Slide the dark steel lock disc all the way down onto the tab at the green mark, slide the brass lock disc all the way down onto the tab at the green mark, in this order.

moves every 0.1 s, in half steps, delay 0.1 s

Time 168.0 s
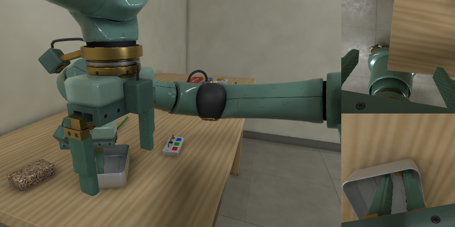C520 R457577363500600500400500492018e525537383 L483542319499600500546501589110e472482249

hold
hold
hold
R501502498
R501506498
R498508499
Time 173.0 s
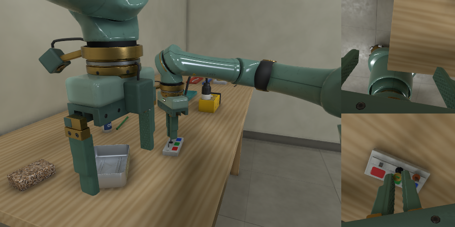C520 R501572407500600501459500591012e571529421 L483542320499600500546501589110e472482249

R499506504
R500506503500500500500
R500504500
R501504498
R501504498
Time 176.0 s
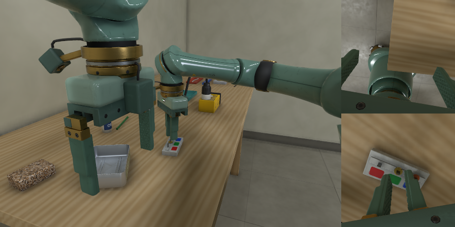C520 R501571408500600500459500591020e572528421 L483542319499600500546501589110e472482249

R512446494
R512452494
R511462495
R507474497
R504488498
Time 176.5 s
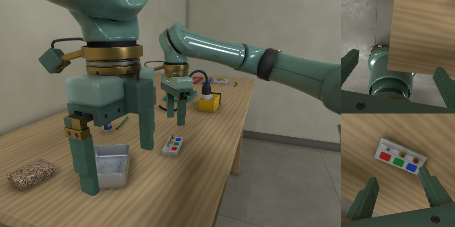C520 R504558406499600500459500591060e573520421 L483542319499600500546501589110e472482249

hold
hold
hold
hold
hold
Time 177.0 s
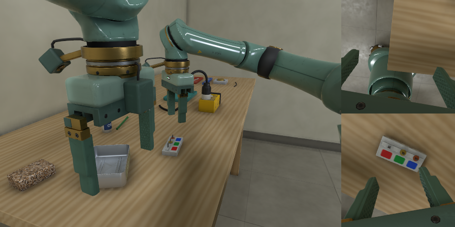C520 R504557406500600500459500591060e573519421 L483542319499600500546501589110e472482249

hold
hold
hold
hold
hold
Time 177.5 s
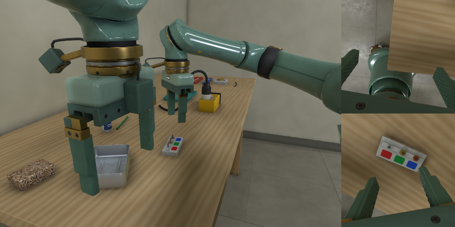C520 R504557406500600500459500591060e573519421 L483542319499600500546501589110e472482249

done
